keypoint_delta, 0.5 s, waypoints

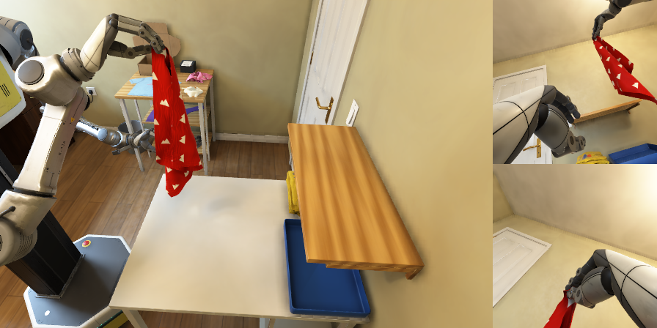R -192 185 608, 89 27 37, 25 -96 11, 0, tips 18 46 134, 26 54 136, 6 52 136, -11 47 129. L -305 662 842, 84 35 -41, -43 90 -11, 34, tips 15 -26 134, 25 -76 135, 6 -76 135, -11 -76 131. Base. Camera 1697, 2 65 76, 100 -4 0

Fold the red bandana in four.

R507500524504500489504500488t505538479i493475487m499487492r500500500 L515481495486471455493481480t500500500i500500500m500500500r500500500 B500500500
